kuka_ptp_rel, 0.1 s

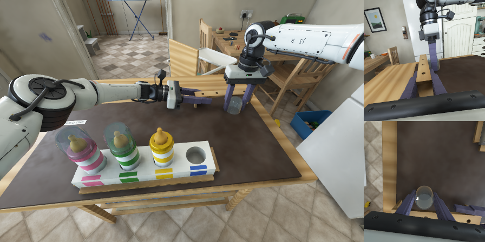R joints 105 25 -113 61 -69 82 29, 593 -212 887, -1 1 -100, -4 100 1, 56. L joints 88 6 -133 43 -140 -55 62, 628 -105 908, 10 -98 -19, -99 -10 0, 36. Torso joints 290. Base. Head 0 46. Camera 151 0 1261, 70 0 -72, 0 -100 0

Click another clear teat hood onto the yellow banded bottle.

R: PTP_REL {A1 -0.11, A2 0.25, A3 0.20, A4 -0.14, A5 0.01, A6 0.16, A7 -1.75}
R: GRIP(40.0)
L: PTP_REL {A1 0.07, A2 0.18, A3 -0.01, A4 0.20, A5 -0.01, A6 -0.02, A7 -0.07}
L: GRIP(0.0)
